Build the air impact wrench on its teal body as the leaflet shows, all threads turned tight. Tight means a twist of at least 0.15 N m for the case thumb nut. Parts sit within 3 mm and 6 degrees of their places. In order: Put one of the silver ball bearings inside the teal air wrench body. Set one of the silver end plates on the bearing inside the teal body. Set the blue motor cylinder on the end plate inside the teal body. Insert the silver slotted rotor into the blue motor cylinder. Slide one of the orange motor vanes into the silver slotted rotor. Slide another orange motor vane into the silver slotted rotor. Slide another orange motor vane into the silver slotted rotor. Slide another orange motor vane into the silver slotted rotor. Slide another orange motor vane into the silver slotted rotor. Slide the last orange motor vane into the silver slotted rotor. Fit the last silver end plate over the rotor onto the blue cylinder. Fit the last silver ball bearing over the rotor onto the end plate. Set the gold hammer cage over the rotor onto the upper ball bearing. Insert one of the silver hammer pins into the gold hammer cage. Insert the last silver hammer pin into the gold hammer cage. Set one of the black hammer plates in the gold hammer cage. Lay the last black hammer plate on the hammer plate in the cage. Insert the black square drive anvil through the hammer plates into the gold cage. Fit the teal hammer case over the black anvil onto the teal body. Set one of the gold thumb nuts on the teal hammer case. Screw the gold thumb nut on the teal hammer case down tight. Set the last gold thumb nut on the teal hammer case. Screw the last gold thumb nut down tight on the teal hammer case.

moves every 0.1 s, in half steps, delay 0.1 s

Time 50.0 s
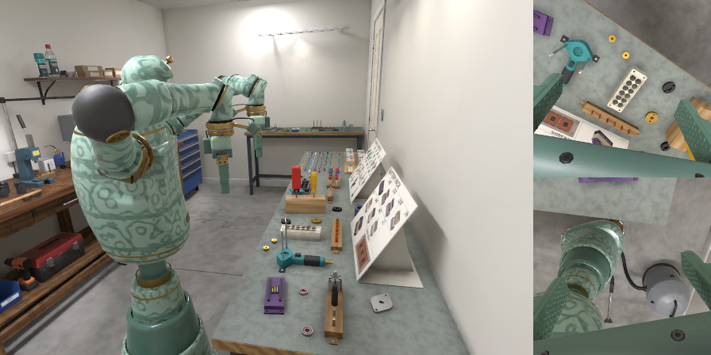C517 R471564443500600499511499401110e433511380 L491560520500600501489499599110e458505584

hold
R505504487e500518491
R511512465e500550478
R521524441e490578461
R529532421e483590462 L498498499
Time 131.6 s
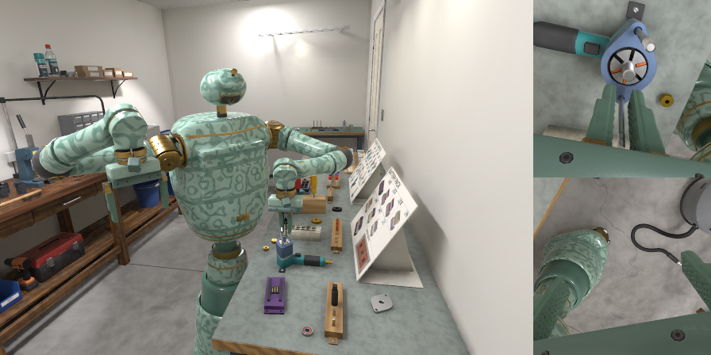C517 R421575429500600500421500438110e357547453 L513625497501600500403500525014e570572542

L533436528502476501500
L545468539502466501500
L550492543502462501500
L550510543500460500500
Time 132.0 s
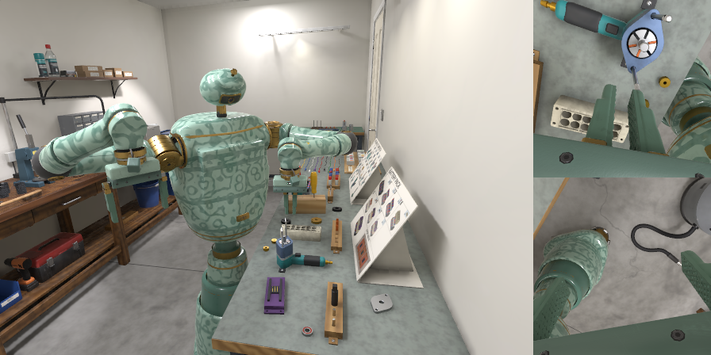C517 R421575429500600500421500438110e357547453 L519611502500600500401500511014e575559548

L549518541500460500500
L547520540500462500500
L547522540500462500500
L546522542502460501500
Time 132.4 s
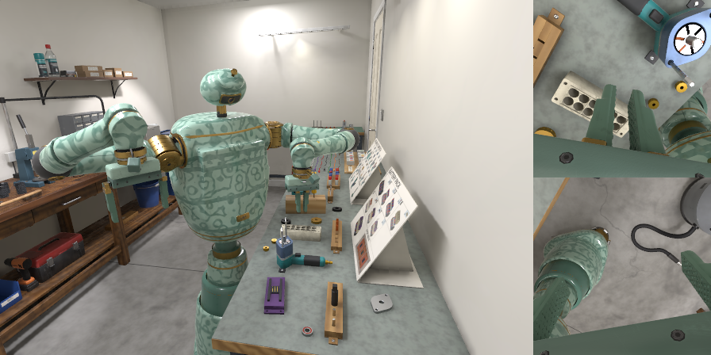C517 R421575429500600500421500438110e357547453 L530614510500600500402500481014e581560562

L546522542503462499500
L549522541501462498500
L549522541500460500500
L549522541500460500500
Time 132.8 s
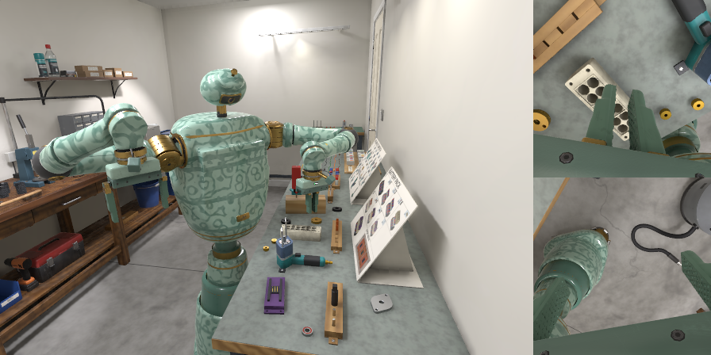C517 R421575429500600500421500438110e357547453 L540619519500600500411500454014e583562577

L549524541500462500500
L547522540500462500500
L547522540500462500500
L547522540501462498500
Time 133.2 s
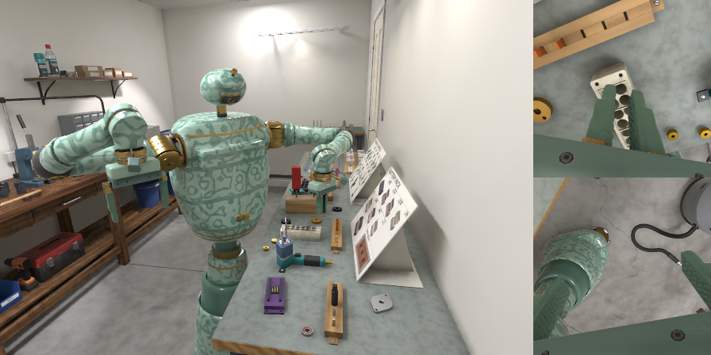C517 R421575429500600500421500438110e357547453 L551624528499600500429499430014e583563592

L549522541501462498500
L545524539500460500500
L541528534500462500500
L533536528500462500500
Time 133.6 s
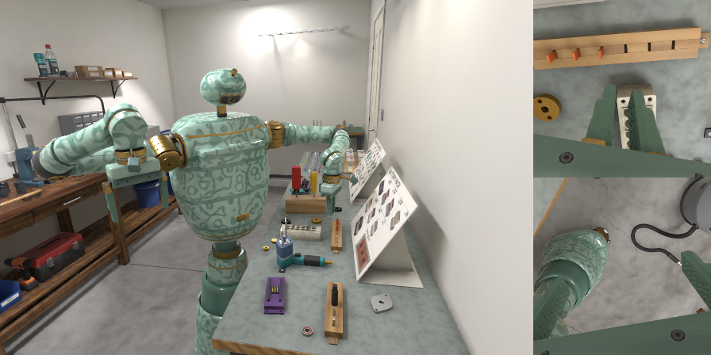C517 R421575429500600500421500438110e357547453 L561629536500600500452500412014e581563605

L520542517500464500500
L509536509500472500500
L503518504
hold
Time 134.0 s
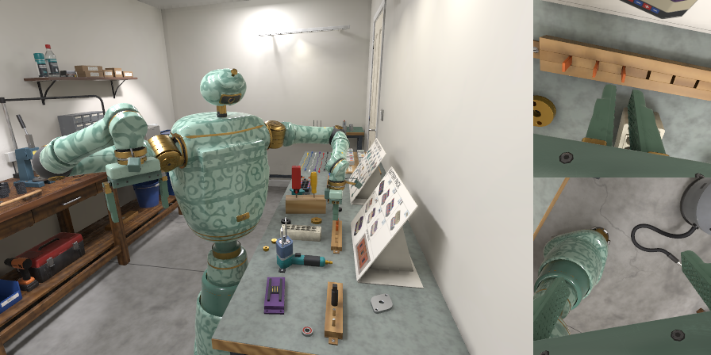C517 R421575429500600500421500438110e357547453 L566638540500600500476500403014e579564609

hold
hold
hold
L500516500
L500530500
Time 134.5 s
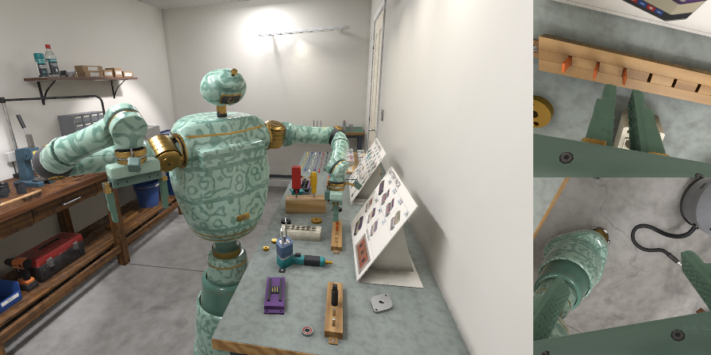C517 R421575429500600500421500438110e357547453 L566638540500600500476500403014e579565609

L500536500
L500530500
L497518501
hold
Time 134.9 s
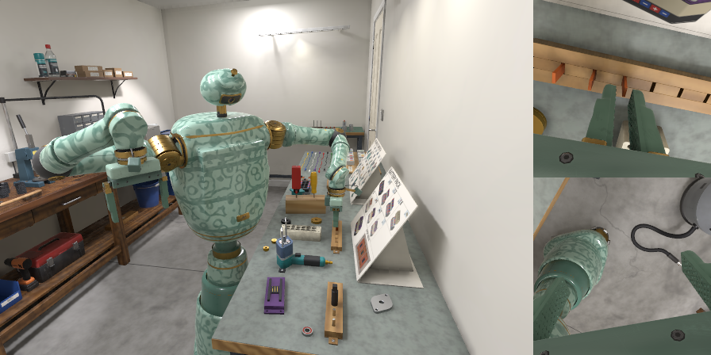C517 R421575429500600500421500438110e357547453 L566645540500600500476500403014e579567608

hold
L500500500500500500486
hold
hold
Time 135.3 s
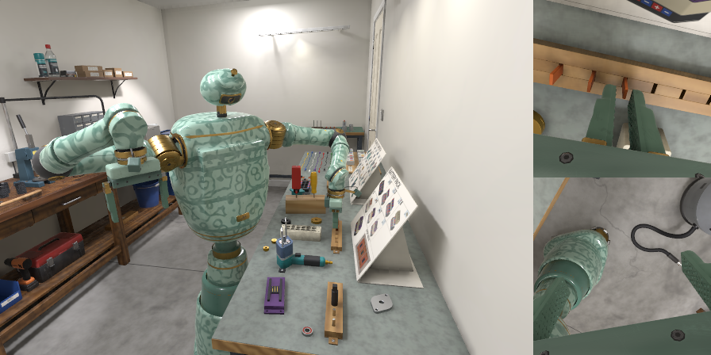C517 R421575429500600500421500438110e357547453 L566646540500600500476500403011e579567608

hold
L500496500
L500484500
L499470502
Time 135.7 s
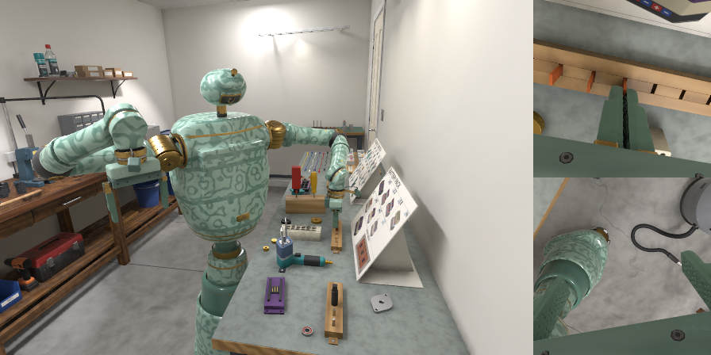C517 R421575429500600500421500438110e357547453 L566646540500600500476500403002e579567608

L499462502
L500462500
L502478501
L500492500
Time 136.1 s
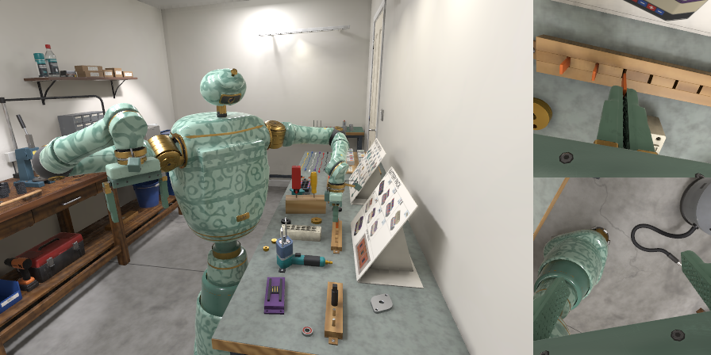C517 R421575429500600500421500438110e357547453 L566638540500600499476499403002e579565609

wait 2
L499500502
hold
L499486502500502500500
L500462500500506500500
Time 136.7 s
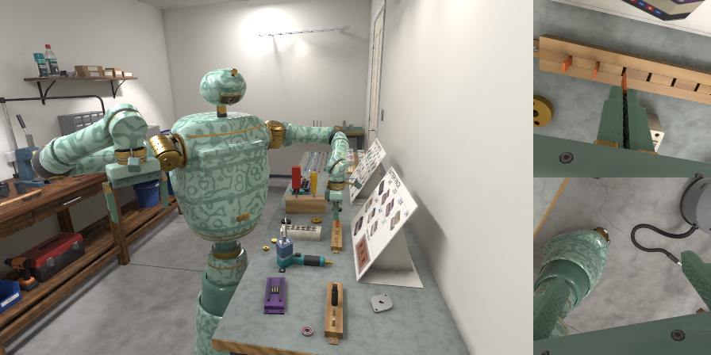C517 R421575429500600500421500438110e357547453 L566638540500600500476500403002e579565610

L497440487500512500500
L490428466500516500500
L479436440503518499500
L469458415503518499500
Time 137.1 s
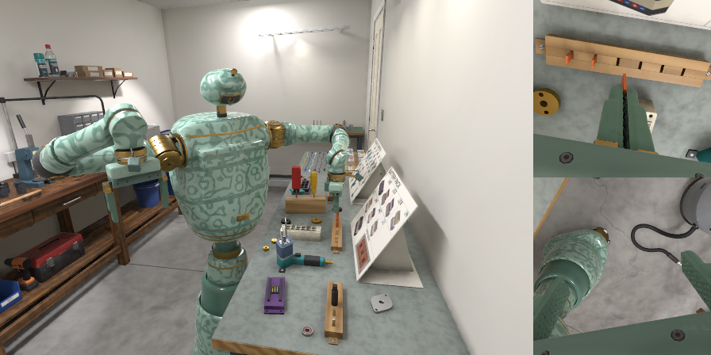C517 R421575429500600500421500438110e357547453 L565626537500600499469499405002e580562608

L461474406500516500500
L451480407499516502500e511492391
L439480413497516501500
L431480420498516499500
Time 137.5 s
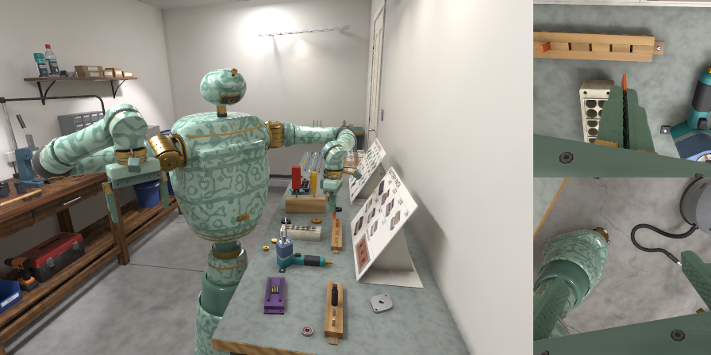C517 R421575429500600500421500438110e357546453 L557619518500600501457501410002e584561585

L421478430500516500500
L414478440499516502500
L406480450499516502500
L401480461499516502500
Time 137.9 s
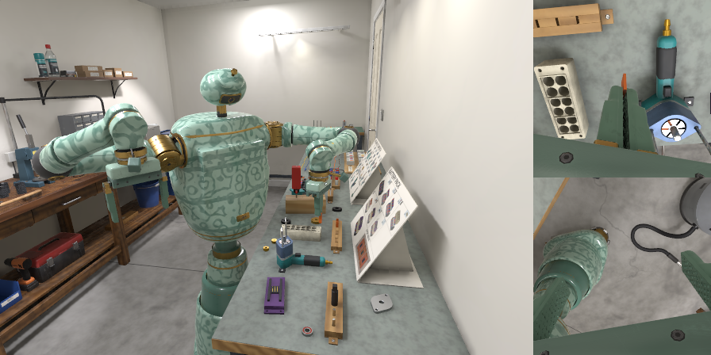C517 R421575429500600500421500438110e357546453 L540615503500600501446501416002e581558562

L396482471499518502500
L395488482499518502500
L406508490500516500500
L429536498500514500500
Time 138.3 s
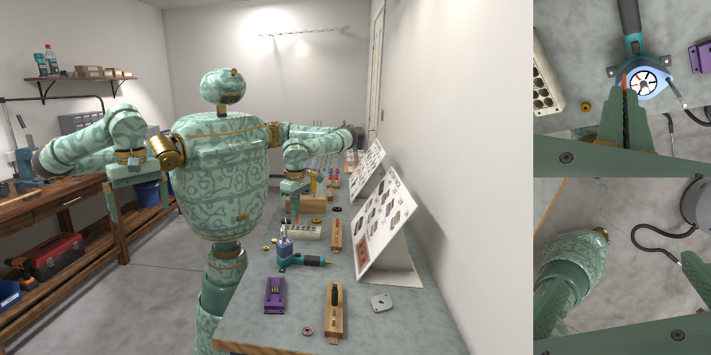C517 R421575429500600500421500438110e357546453 L519611496500600500436500423002e573555544

L460556500499508502500
L484560501
L496546500497502501500
L499522502
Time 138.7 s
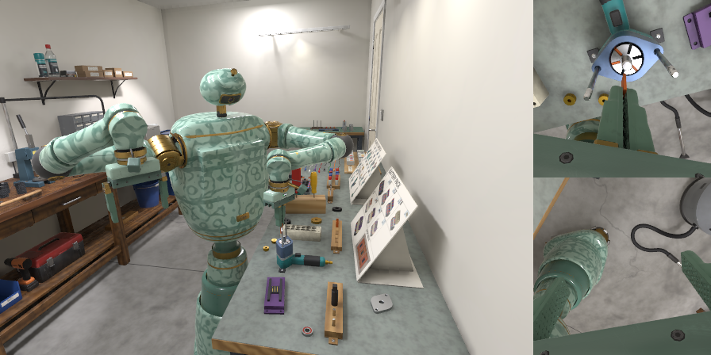C517 R421575429500600500421500438110e357546453 L508622495500600501431500427002e567562536

hold
hold
hold
L502504501503502499500
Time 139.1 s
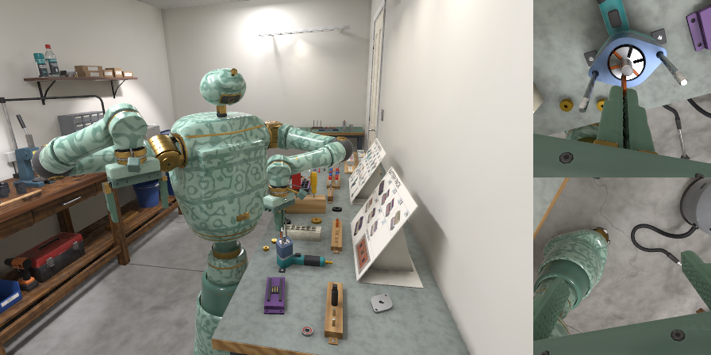C517 R421575429500600500421500438110e357546453 L508624495500600500431500428002e567564537

L502510501503506499500
L499514502
L499514502
hold
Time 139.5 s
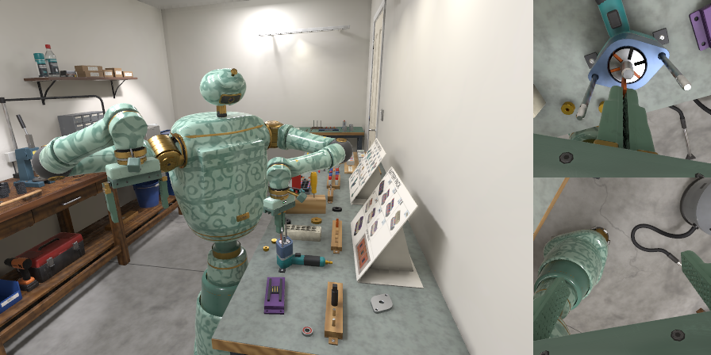C517 R421575429500600500421500438110e357546453 L508627496500600501429501430002e567566537

hold
hold
L500512500
L500526500
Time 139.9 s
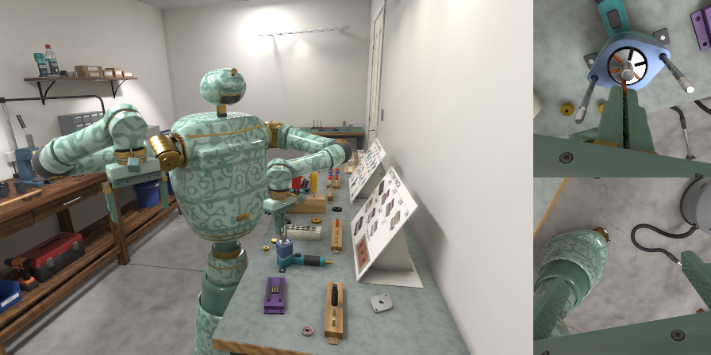C517 R421575429500600500421500438110e357546453 L508628496500600501429501430002e567567537

L500528500
L502522501
L501514503
hold
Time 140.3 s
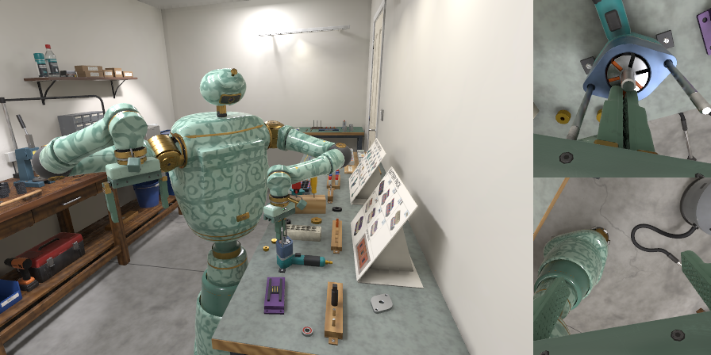C517 R421575429500600500421500438110e357546453 L508633496500600501429501430002e567570537

hold
hold
L500498500500500500512
hold
hold
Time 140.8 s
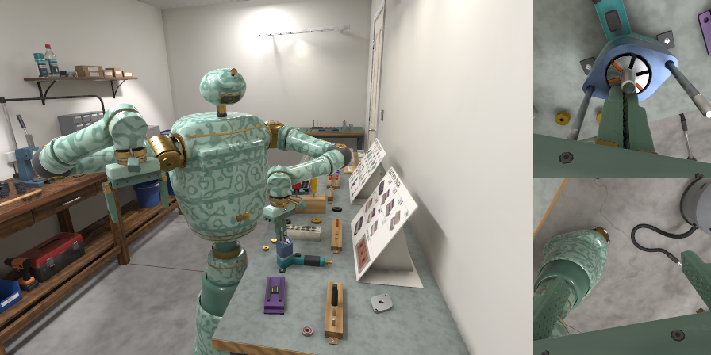C517 R421575429500600500421500438110e357546453 L508633496500600501429501430013e567571537

hold
L500486500e501496498
L500460500e504476497
L502432501e504448493
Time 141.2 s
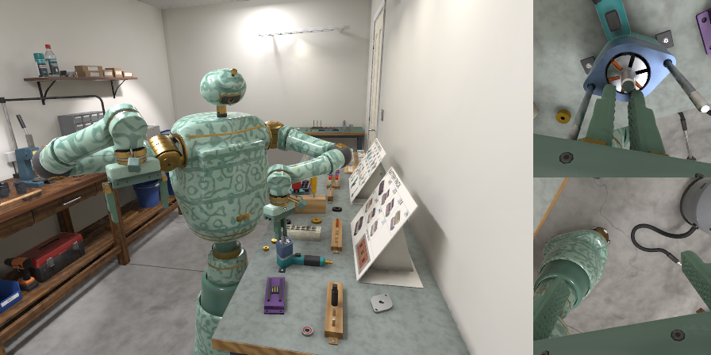C517 R421575429500600500421500438110e357547453 L508631496500600501429501430014e567571537

L503410504e508430497
L516412517503496499500e516432513
L543434540503490499500
L564464560500484500500
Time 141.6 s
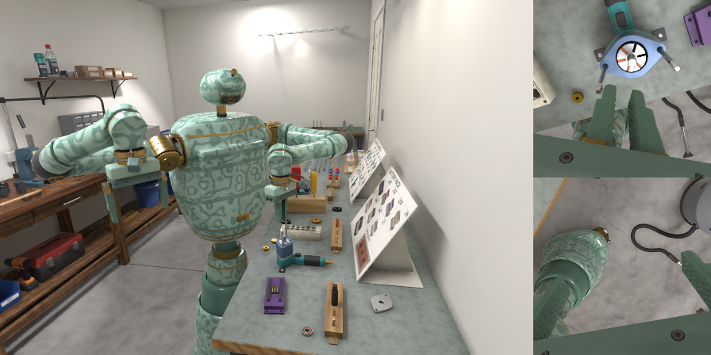C517 R420575429500600500421500438110e357547453 L511614498501600501430501428014e569558538

L576494570500482500500
L580514572500480500500
L580528572500480500500
L578534571500480500500
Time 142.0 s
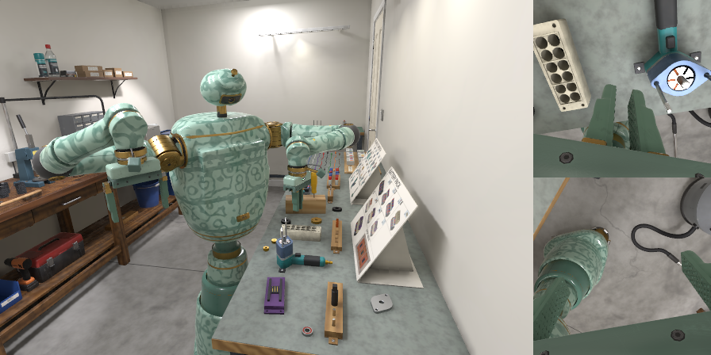C517 R421575429500600500421500438110e357547453 L527613512500600500441500420014e579555558

L580538572502480501500
L578536571501480498500
L576536570501480498500
L576536570501480498500
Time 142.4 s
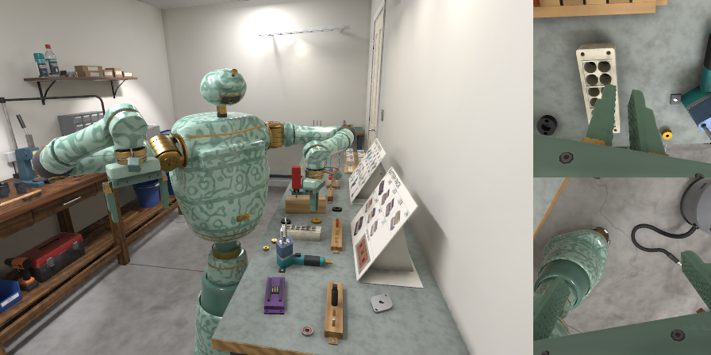C517 R421575429500600500421500438110e357547453 L544621527500600500453500412014e584560584

L579534570501480498500
L579536570500480500500
L575540568500480500500
L559546555501482498500
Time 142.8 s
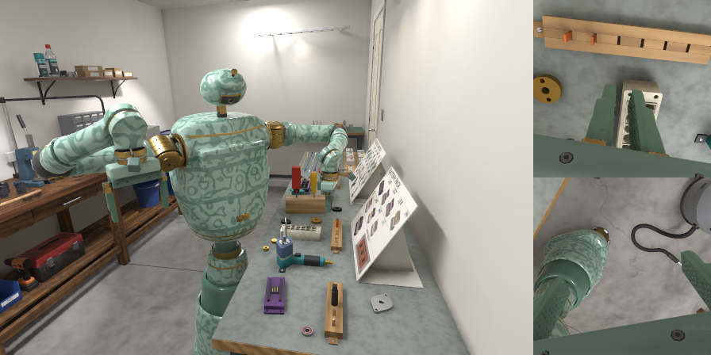C517 R421575429500600500421500438110e357547453 L561629542499600500467499406014e580562608

L537552533501484498500
L517542515500488500500
L506520505
hold
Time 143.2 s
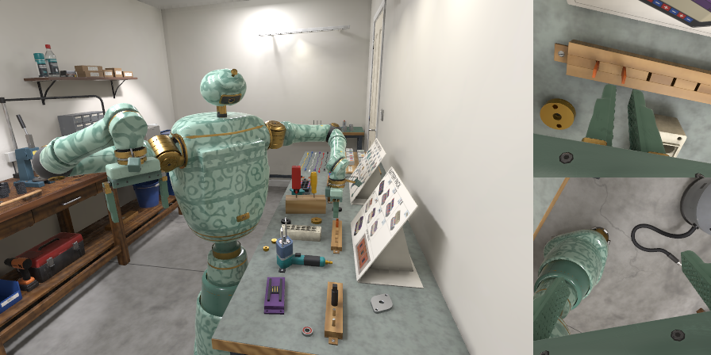C517 R421575429500600500421500438110e357547453 L568638548499600500477500403014e577562617

hold
hold
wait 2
L498500499
hold
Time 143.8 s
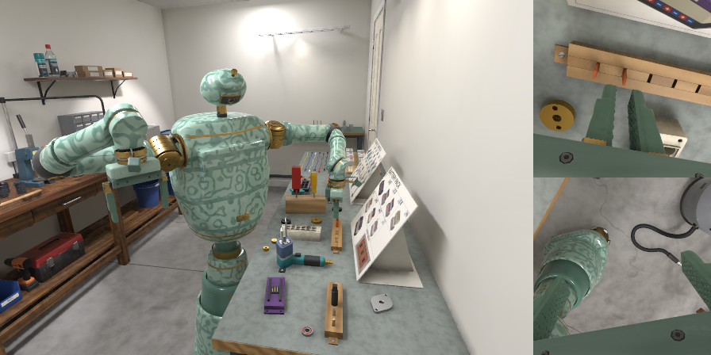C517 R421575429500600500421500438110e357547453 L568638548499600500477500403014e576562617

L498500499
hold
hold
L499514502500502500500
L499530502
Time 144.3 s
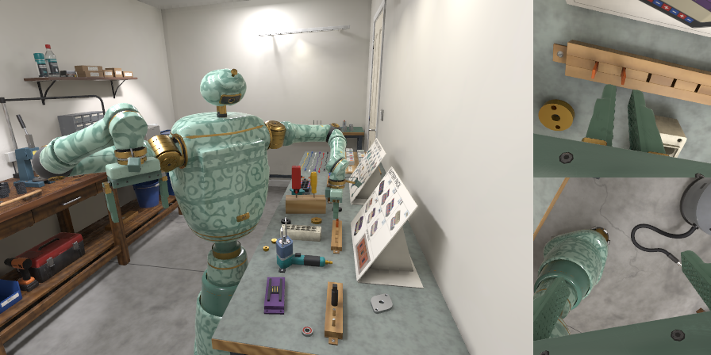C517 R421575429500600500421500438110e357547453 L568639548499600500477500403014e577562617

L500536500
L500530500
L500516500
hold
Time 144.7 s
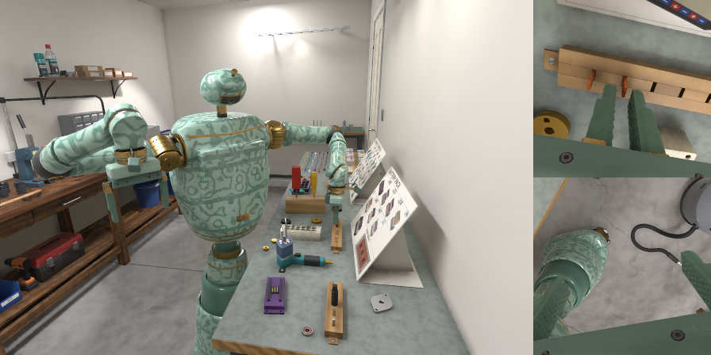C517 R421575429500600500421500438110e357547453 L568646548499600500476500403014e577565615

L500500500
L499500502498502499486
hold
L500500500500500500500
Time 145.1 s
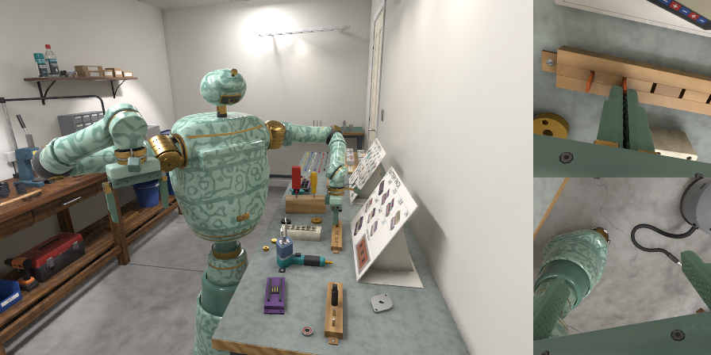C517 R421575429500600500421500438110e357547453 L568646548500600499475499403002e577565615

hold
L500496500
L500484500
L499470502
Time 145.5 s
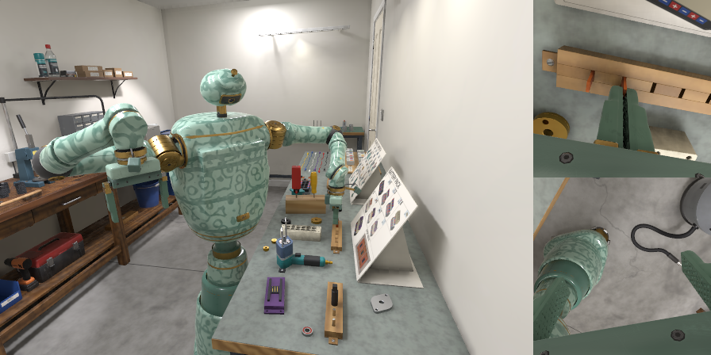C517 R421575429500600500421500438110e357547453 L568645548500600500475500403002e577565615

L499462502
L500464500
L500478500
hold
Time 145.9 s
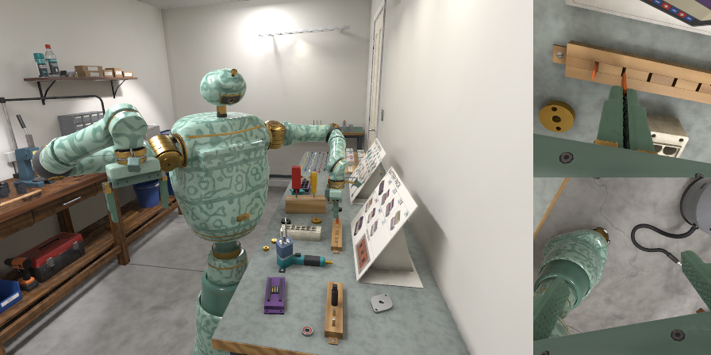C517 R421575429500600500421500438110e357547453 L568638548500600499475499403002e576563617

hold
hold
hold
L500474500501488498500
L498450499501476498500
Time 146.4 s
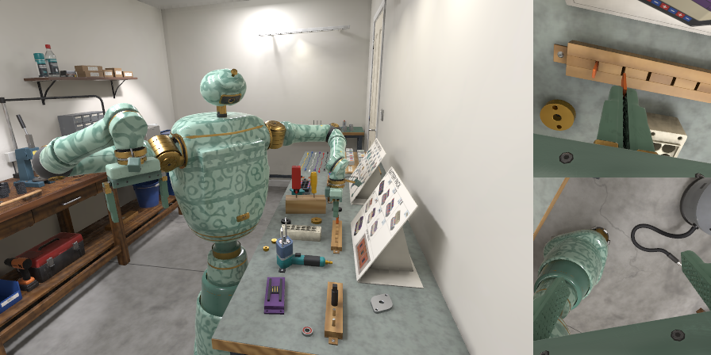C517 R421575429500600500421500438110e357547453 L568637548500600500476500403002e576562617

L494440495500470500500
L486440488501466503500
L473452473502464501500
L461466458502464501500
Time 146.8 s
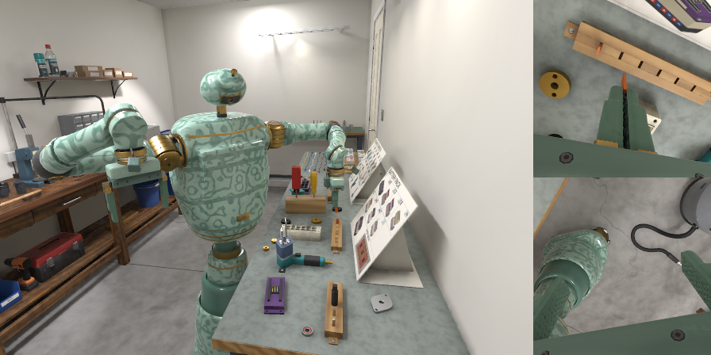C517 R421575429500600500421500438110e357547453 L566624546500600500500500400002e576560618

L451474446500464500500e527494429
L446478443499462502500e526492423
L448480444499464502500
L446480443499464502500
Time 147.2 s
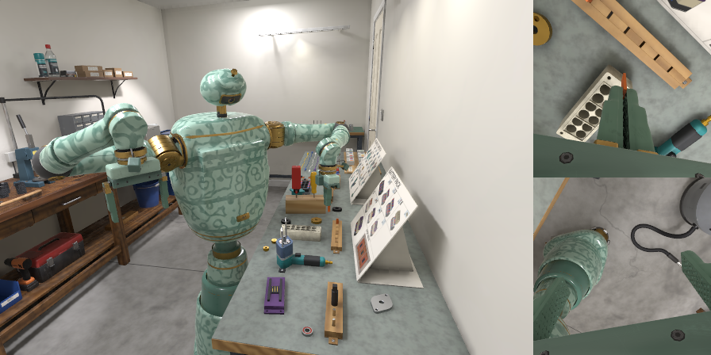C517 R421575429500600500421500438110e357547453 L555619535500600500527500404002e581559604

L446480443500462500500
L446480443500462500500
L446480443499462502500
L448480444499464502500
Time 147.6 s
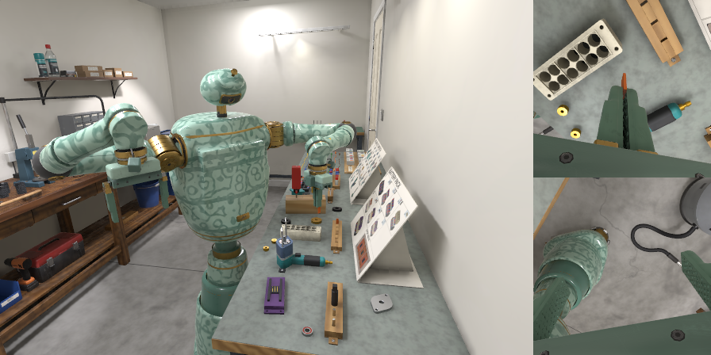C517 R421575429500600500421500438110e357547453 L544615522501600500552500414002e584557584

L446480443501464503500
L446480443499462502500
L446480443499462502500
L448480444500464500500
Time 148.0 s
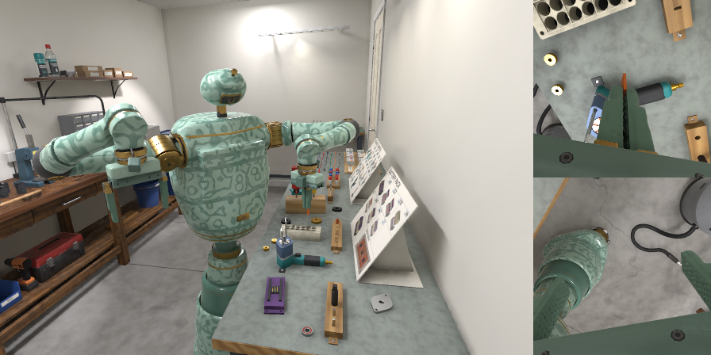C517 R421575429500600500421500438110e357547453 L532611510500600500573500432002e582551565

L446480443500464500500
L446478443499464502500
L446480443499462502500
L449486445499464502500
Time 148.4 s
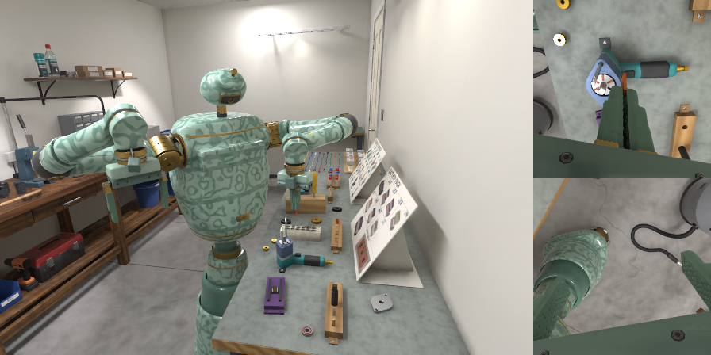C517 R421575429500600500421500438110e357547453 L521606498500600501589500454002e574544548

L452506449499466502500
L457530456500472500500
L475556474498484499500
L491574491497494501500
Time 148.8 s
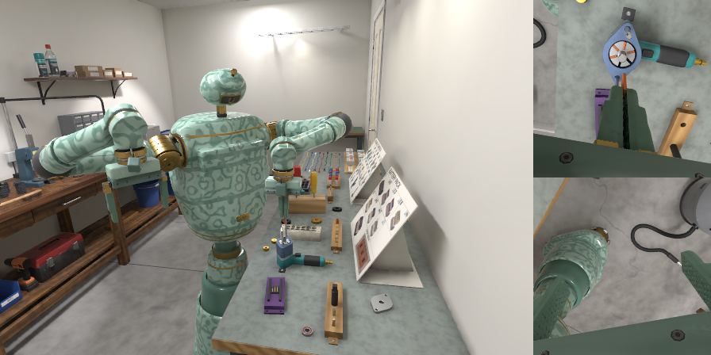C517 R421575429500600500421500438110e357547453 L511610487501600501597500476002e565542535

L500574500e505562496
L501560503
L501532503
L499510502
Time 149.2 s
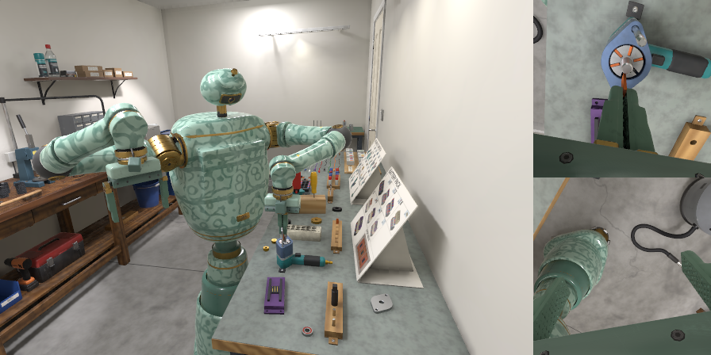C517 R421575429500600500421500438110e357546453 L511624487500600500597500477002e564552532

hold
hold
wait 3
L501500503
hold
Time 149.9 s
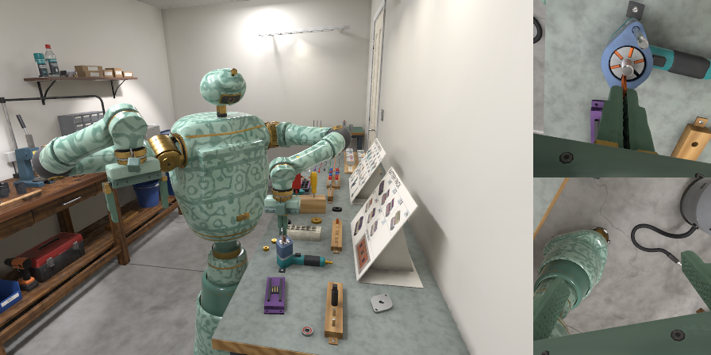C517 R421575429500600500421500438110e357546453 L510624487500600500597500477002e564553532

hold
L500498500
hold
L500502500500504500500
L498508499496510500500
L496512498496510500500
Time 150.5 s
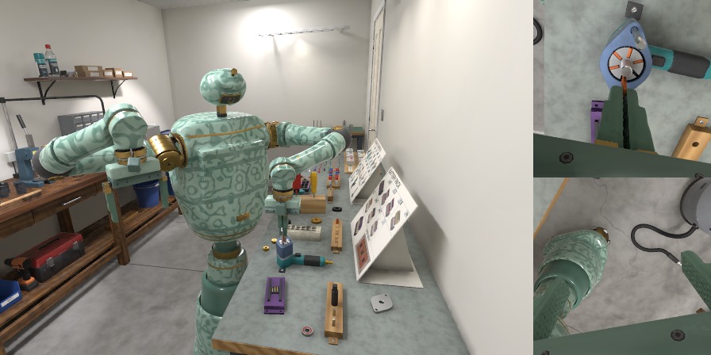C517 R421575429500600500421500438110e357546453 L511625487500600500597500475002e565554533

L497514501
L499510502
L500506500
hold
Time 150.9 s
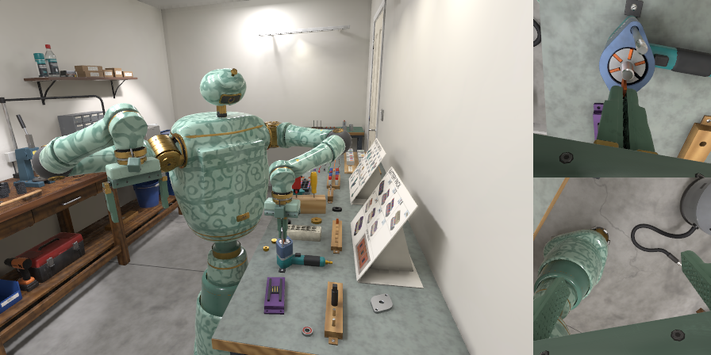C517 R421575429500600500421500438110e357546453 L510627487500600498596499471002e565556533

hold
L499498502
L499502502
L500516500
L500526500
L500526500
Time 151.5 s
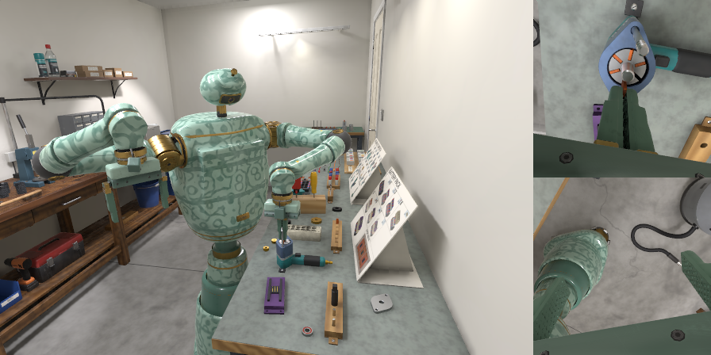C517 R421575429500600500421500438110e357546453 L510629487500600498596499471002e565557533

L499520502
L499510502
hold
hold
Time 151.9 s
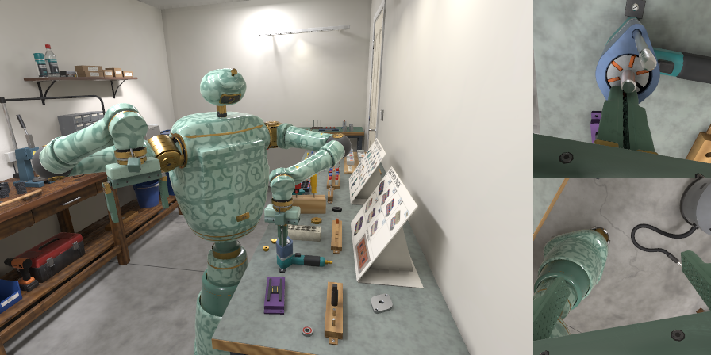C517 R421575429500600500421500438110e357546453 L510633487500600498596499471002e564560532

L500500500500500500512
hold
hold
hold
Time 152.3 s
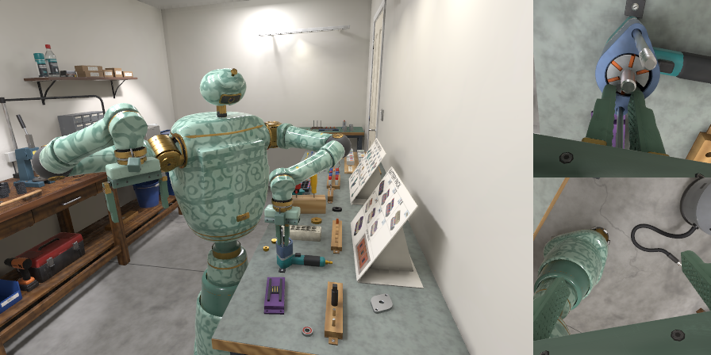C517 R421575429500600500421500438110e357546453 L510634487500600498596499471014e564560532

L499490502
L499466502
L502438501
L501414503
